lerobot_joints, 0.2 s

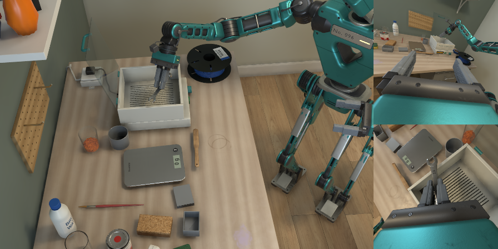R joints 51 50 -13 67 -117 81 -25, 603 -485 933, 60 18 -78, 28 -96 0, 13. L joints 11 57 -8 128 114 -38 141, 409 129 1016, 40 -91 -7, -91 -41 8, 94. Torso joints 119. Camera 1413 407 2006, -49 -46 -73, -66 75 -3
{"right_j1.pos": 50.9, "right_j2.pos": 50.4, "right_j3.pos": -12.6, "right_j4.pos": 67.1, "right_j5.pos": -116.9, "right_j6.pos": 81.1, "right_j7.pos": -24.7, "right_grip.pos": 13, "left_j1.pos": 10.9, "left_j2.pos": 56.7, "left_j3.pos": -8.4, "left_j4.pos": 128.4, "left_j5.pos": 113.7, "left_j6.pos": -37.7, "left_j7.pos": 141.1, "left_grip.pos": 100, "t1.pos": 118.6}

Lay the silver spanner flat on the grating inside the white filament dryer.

{"right_j1.pos": 52.8, "right_j2.pos": 51.4, "right_j3.pos": -12.8, "right_j4.pos": 59.2, "right_j5.pos": -115.9, "right_j6.pos": 79.2, "right_j7.pos": -31.0, "right_grip.pos": 0, "left_j1.pos": 10.8, "left_j2.pos": 56.7, "left_j3.pos": -8.3, "left_j4.pos": 128.3, "left_j5.pos": 113.8, "left_j6.pos": -37.8, "left_j7.pos": 141.0, "left_grip.pos": 100, "t1.pos": 118.6}
